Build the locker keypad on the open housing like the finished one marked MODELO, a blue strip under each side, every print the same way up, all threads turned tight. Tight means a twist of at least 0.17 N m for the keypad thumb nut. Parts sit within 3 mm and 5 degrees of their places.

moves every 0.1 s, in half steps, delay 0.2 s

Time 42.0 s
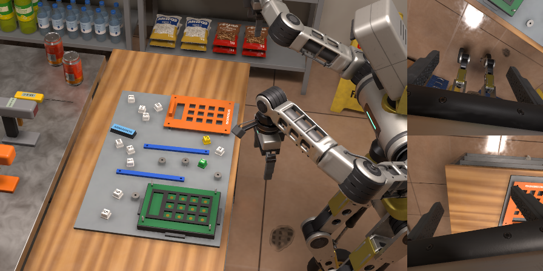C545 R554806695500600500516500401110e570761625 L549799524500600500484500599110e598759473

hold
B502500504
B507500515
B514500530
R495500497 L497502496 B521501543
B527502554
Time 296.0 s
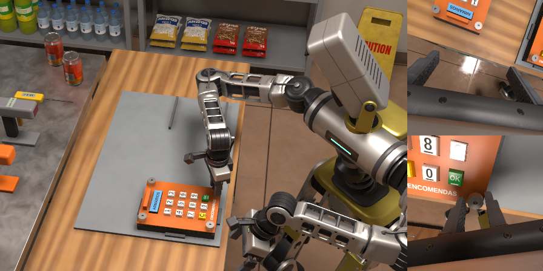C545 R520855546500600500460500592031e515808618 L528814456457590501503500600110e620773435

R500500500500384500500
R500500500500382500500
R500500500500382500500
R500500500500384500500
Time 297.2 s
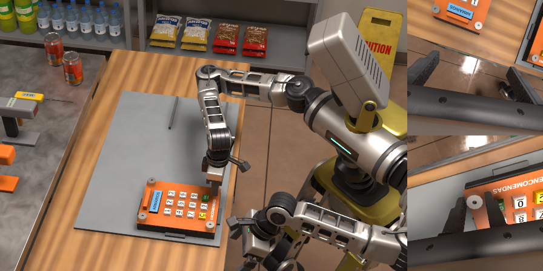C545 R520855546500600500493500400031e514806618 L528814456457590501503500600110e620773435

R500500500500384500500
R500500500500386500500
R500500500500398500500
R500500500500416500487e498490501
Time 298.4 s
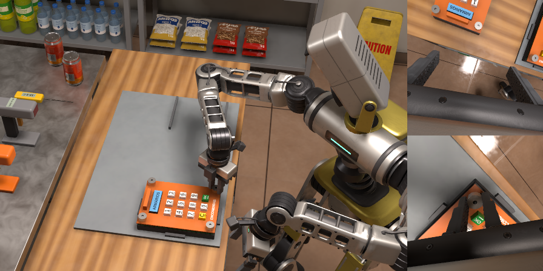C545 R520856546500600500569500428023e514805618 L528814456457590501503500600110e620773435

R500500500500618500500
R500500500500616500500
R500500500499616498500e500498500
R500500500499618498500
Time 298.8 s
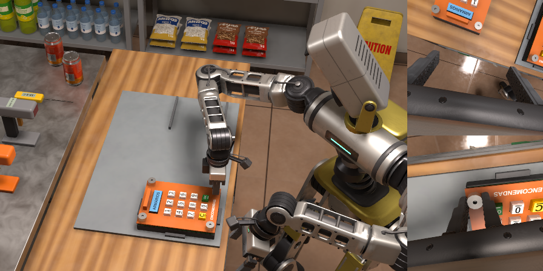C545 R520856546500600500487500401023e514806618 L528814456457590501503500600110e620773435

R499500498500618500500
R499500498500616500500
R499500498500616500500
R499500498500618500500
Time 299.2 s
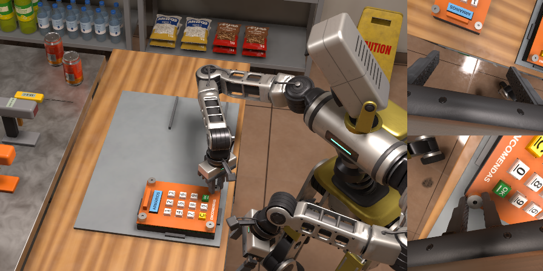C545 R520856546500600500415500447023e514807618 L528814456457590501503500600110e620773435

R499500498500618500500
R499500498500616500500e499498498
R499500498500616500500
R499500498500618500500
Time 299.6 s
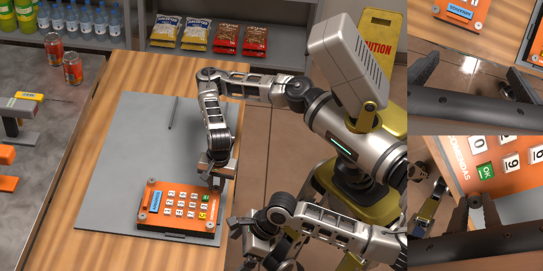C545 R520856546500600500406500533023e515808618 L528814456457590501503500600110e620773435

R499500498500618500500
R498500499500616500500
R498500499500616500500
R498500499501618502500
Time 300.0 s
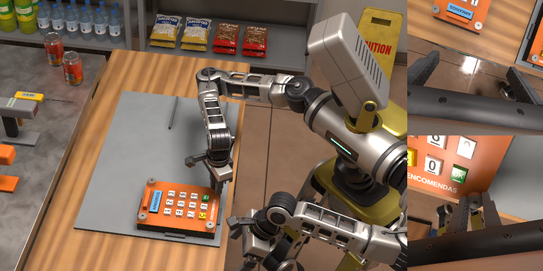C545 R520856546500600500467500594023e515808618 L528814456457590501503500600110e620773435

R498500499501618502500
R498500501500614500500e500498500
R498500501500602500500
R498500501500584500500
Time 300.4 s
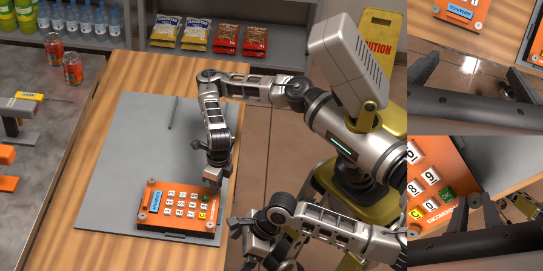C545 R520856546500600500552500585023e515810617 L528814456457590501503500600110e620773435

R498500501500550500500
hold
hold
R500500500500500500500
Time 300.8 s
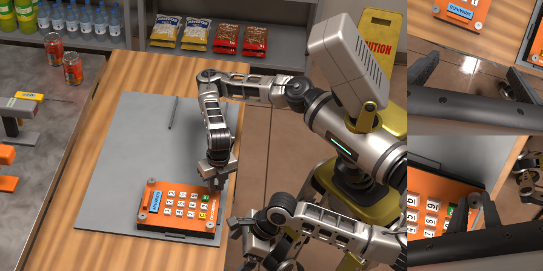C545 R520856546500600500592500540023e515810618 L528814456457590501502500600110e620773435

hold
hold
R498500501500490500510
R498500501500474500508
R500500500500436500500
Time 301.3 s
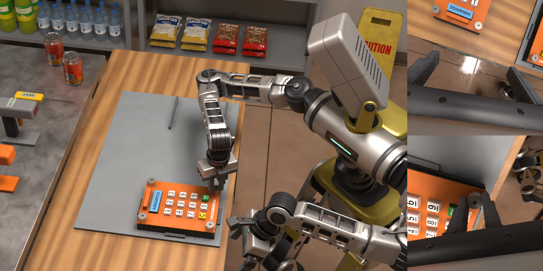C545 R520856546500600500592500540023e515810618 L528814456457590501503500600110e620773435

R502500499500402500500
R500500500500386500500
R500500500500382500500
R500500500500384500500
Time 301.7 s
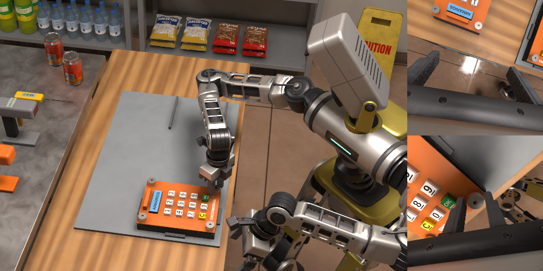C545 R520856546500600500557500582031e515810618 L528814456457590501503500600110e620773435

R500500500500384500500
R500500500500382500500e498490501
R500500500498382501500
R500500500498384501500
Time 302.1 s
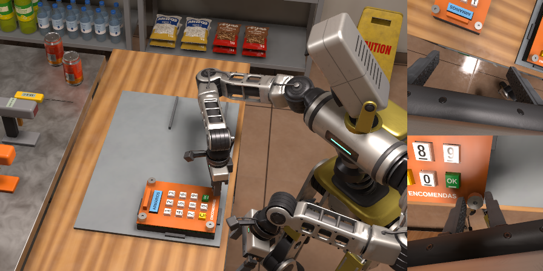C545 R520856546500600500471500596031e515809617 L528814456457590501503500600110e620773435

R500500500500384500500
R500500500500382500500
R500500500500382500500
R500500500500384500500
